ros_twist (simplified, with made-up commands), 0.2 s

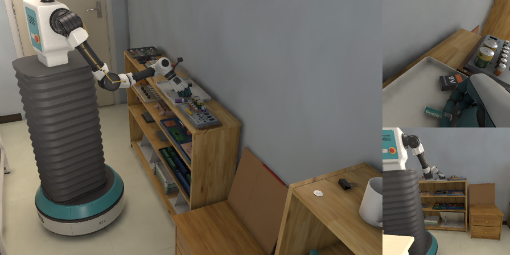R 533 -446 876, 42 -3 -91, -7 -100 0, 0, tips 18 35 106, 19 55 108, 7 44 67, -10 41 59, -21 40 54. Base. Camera -646 -1823 1723, 57 65 -50, 76 -65 3

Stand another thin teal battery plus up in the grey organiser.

twist: {linear: {x: -0.005, y: 0.002, z: 0.014}, angular: {x: 0.00, y: 0.00, z: 0.00}}
gripper: {position: 0.000}
thumb: {thumb_x: 0.000, thumb_y: 0.000, thumb_z: 0.000}
index: {index_x: 0.000, index_y: 0.000, index_z: 0.000}
middle: {middle_x: 0.000, middle_y: 0.005, middle_z: -0.009}
ring: {ring_x: -0.005, ring_y: 0.003, ring_z: -0.001}
little: {little_x: -0.002, little_y: 0.005, little_z: -0.003}
cmd_vel: {linear: {x: 0.000, y: 0.000}, angular: {z: 0.00}}
